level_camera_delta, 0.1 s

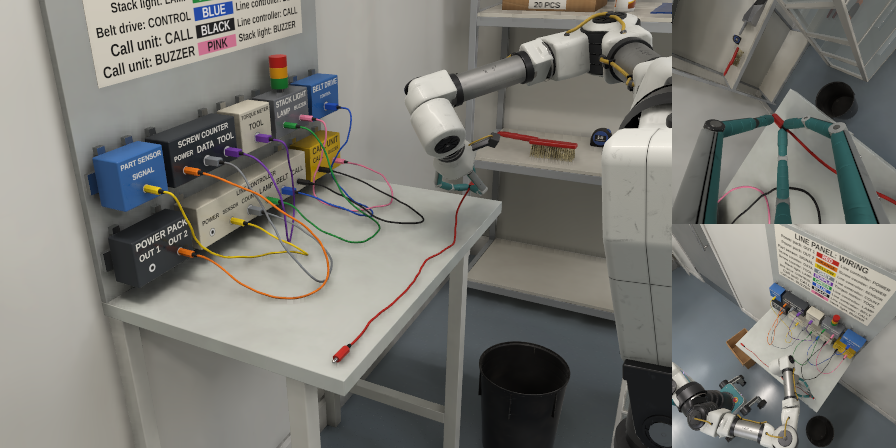R 266 522 1336, 34 65 68, -29 76 -58, 14, tips 0 -24 199, 8 2 197, -7 1 196. Base. Camera 584, -2 41 91, 100 4 0

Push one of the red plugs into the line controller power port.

R457458477500482500486t500501500i489499497m511499496 B500500500
